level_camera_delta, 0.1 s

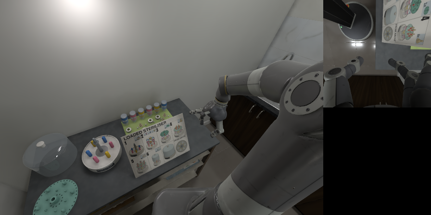R 257 594 443, -10 99 -5, -42 0 91, 70, tips 0 -51 176, 30 125 157, 0 42 178, -30 125 157. Base. Camera 906, 0 70 71, 100 0 0

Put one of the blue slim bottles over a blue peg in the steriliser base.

R462498517500518502483t500506499i500498502m500493499r500498502 B500500500
